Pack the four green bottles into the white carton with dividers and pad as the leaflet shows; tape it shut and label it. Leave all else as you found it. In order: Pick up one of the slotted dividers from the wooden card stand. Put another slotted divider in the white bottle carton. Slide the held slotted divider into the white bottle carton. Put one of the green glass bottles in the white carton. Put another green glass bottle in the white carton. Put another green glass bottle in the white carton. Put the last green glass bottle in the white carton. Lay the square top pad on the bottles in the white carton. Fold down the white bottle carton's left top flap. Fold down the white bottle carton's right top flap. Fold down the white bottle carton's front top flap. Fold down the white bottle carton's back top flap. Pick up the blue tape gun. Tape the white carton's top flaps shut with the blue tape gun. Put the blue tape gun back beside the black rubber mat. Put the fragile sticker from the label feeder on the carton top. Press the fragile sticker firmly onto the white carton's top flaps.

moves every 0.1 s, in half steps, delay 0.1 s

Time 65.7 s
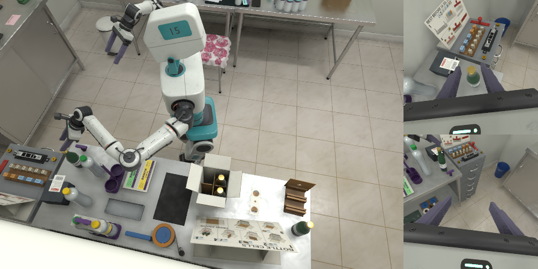C562 R375739499442571459442500581101e429729590 L323773382433571478468500595052e423742349

hold
L501500502
L500504500
L489532495
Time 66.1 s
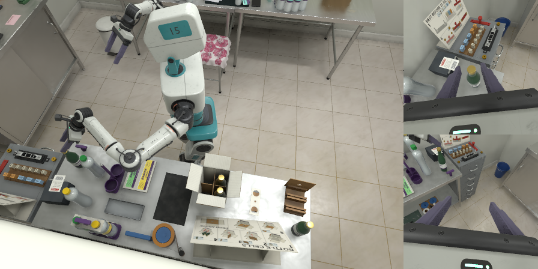C562 R375739499442571459442500581101e429729590 L323774383433571478468500595052e423742349

L477562491500498500500
L476562492
L479544495
L488522496
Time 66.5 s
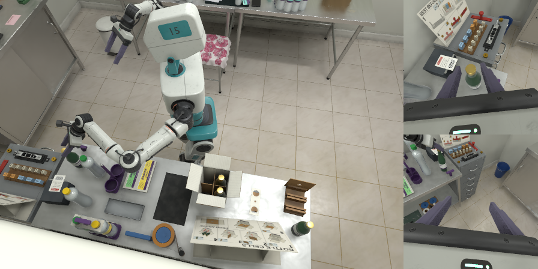C562 R375739499442571459442500581101e429729590 L318786381433571477468500595052e422747350

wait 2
L501500502500500500460
L500500500500500500460
L500500500500502500460
hold
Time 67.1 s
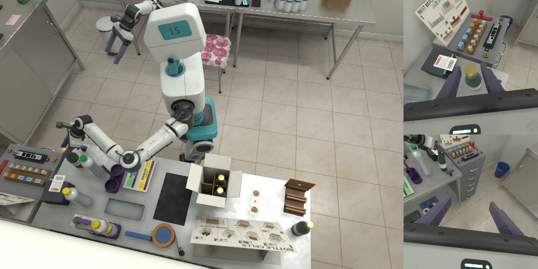C562 R375739499442571459442500581101e429729590 L317787381433571477468500595051e422748350

L500500500500500500460
L500500500500500500490
R499500498500498500500 L500498500500500500490
R492504477502486499500 L501476502500500500490
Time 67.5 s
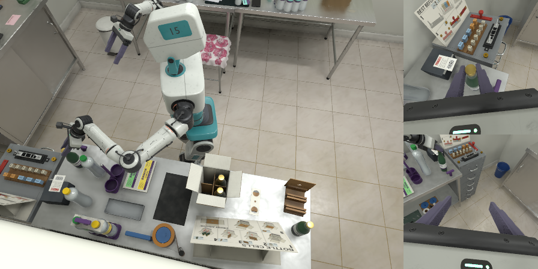C562 R375739499442571459442500581101e429729590 L317787381433571477468500595028e422748350

R482506452505472497500 L502450503
R476508444507466496500 L506434513501512502500e510470491
R477508441505464497500 L516438523501526502500e521470481
R480508441503466498500 L521442527499532503500
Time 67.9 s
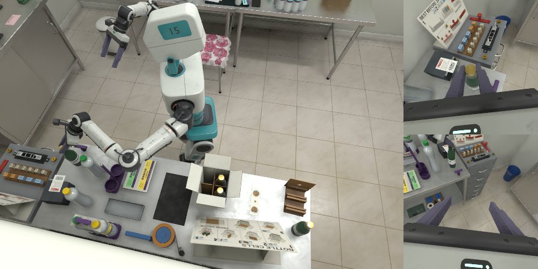C562 R371740489454574451426499567101e420728583 L319777383432571482475500597028e424742348

R478506442503466498500 L522446529498536501500
R478506442501464497500 L520446530499536503500
R478508442499464498500 L523448530501534502500
R478506442498466501500e462500458 L523448530500534500500
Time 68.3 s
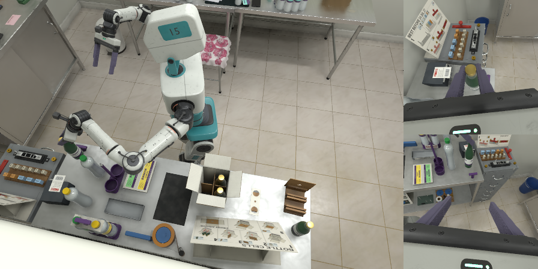C562 R366742476472576441410500544101e409730574 L323766389430571501501500600028e429740344

R479506444498466501500 L525448529500534500500
R479506444497464499500 L525450529501536502500
R476506444496464501500 L525450529499536503500
R476506444494466502500 L525448529499534503500
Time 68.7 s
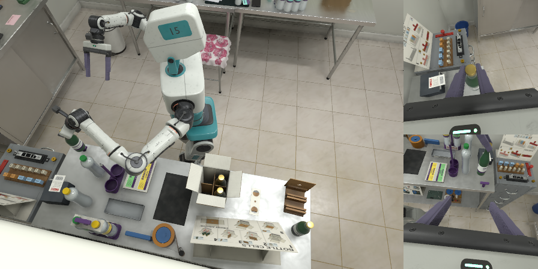C562 R361743463490575435402502517101e400731561 L329755396433571520529499596028e431737343

R479504444492466503500 L526448531500534500500
R479504444492466503500 L526450531500534500500
R479506447494468502500 L526450528499534503500
R488504467496480501500 L526448528499534503500
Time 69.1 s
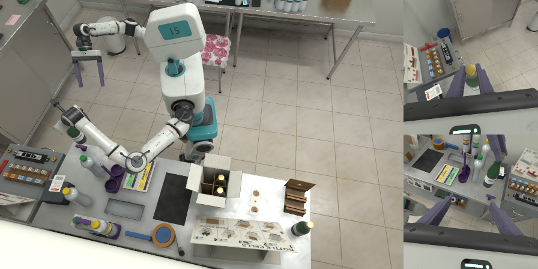C562 R356745450507572431400501490101e393733545 L334744402441571537553500585028e430735344

R498500489 L527448530501534502500
L528450531501534502500
L527448530501534502500
L528450527500534500500
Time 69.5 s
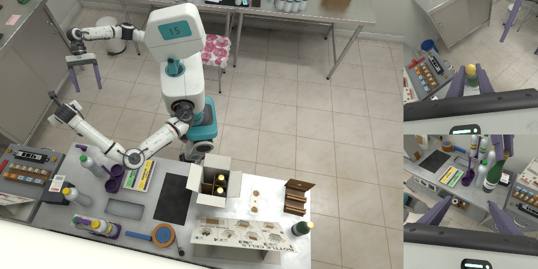C562 R355745448511571430401501485101e392733543 L340734409453571552574500568028e426731348

L530450526500534500500
L528450527501534502500
L528450527499534503500
L530450526499534503500
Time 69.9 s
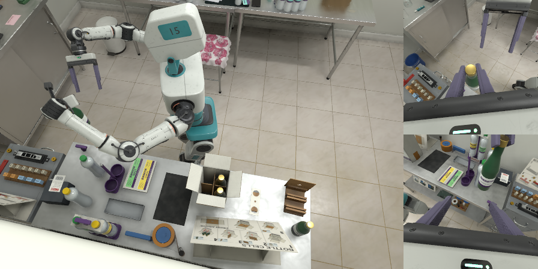C562 R355745448511571430401500485101e392733543 L347723415469571563589499545028e421724356

L528452524501532502500
L518468517501520502500
hold
L502496499500500500500
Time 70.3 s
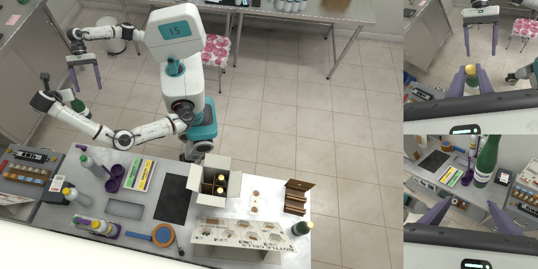C562 R355745448511571430401500485101e392733544 L351715419481571568596500527028e418719363

L501498497502500499500
hold
hold
B499500505
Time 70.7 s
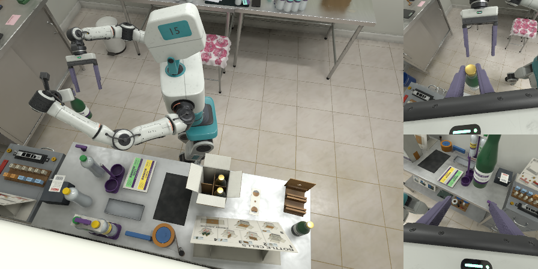C562 R355745448511571430401500485101e392733544 L351715419481571568596500527028e418719363

B498500516
B496500528
R502500496 L504496495 B494500540
B492500550
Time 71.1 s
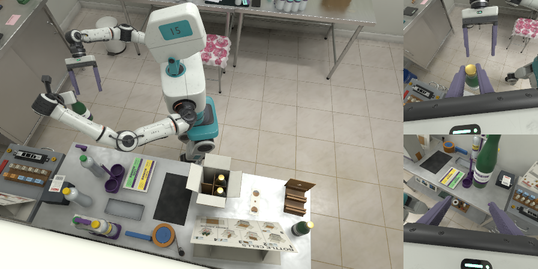C562 R357745440515571431402501479101e388733536 L356715411477571567594500533028e428719358

R502498496 L503496498 B491499558
B491499565
R503500501500498500500 L502496499 B490499570
R500500500 B490500573
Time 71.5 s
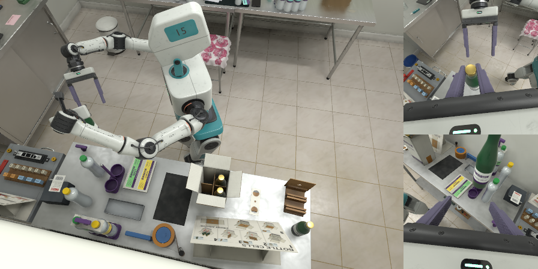C562 R368745417528571435408501460101e380733516 L372715388465571561586500550028e455719350

B489500575
B489499574
B490499571
B491499566
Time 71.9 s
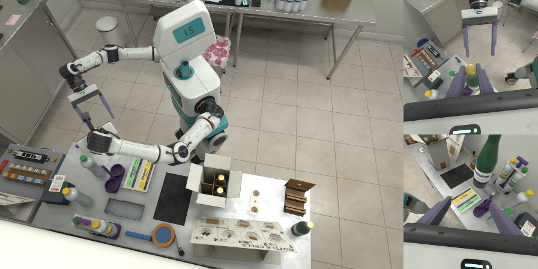C562 R388745392543571444420501440101e376733491 L398715365451571551573500569028e487719347

B491499560
B492500551
B494500541
R499500503 L499498503 B496500531
